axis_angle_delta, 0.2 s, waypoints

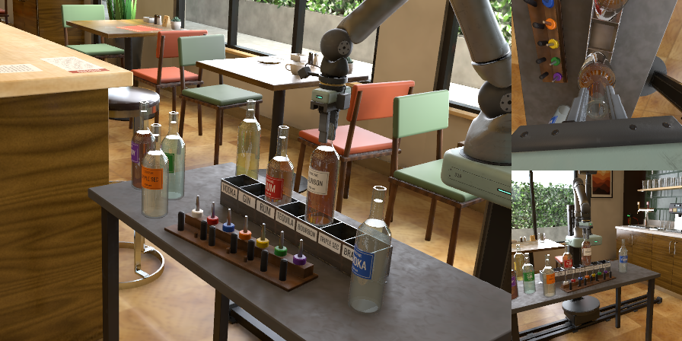R 482 -183 302, 0 0 -100, -97 -26 0, 27. Base. Camera 1640 950 749, -60 -73 -32, -78 62 6

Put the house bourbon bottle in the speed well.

position: -0.1 0.0 -3.3; rotation: 0.26 0.25 0.93 0.4; gripper: 0.0
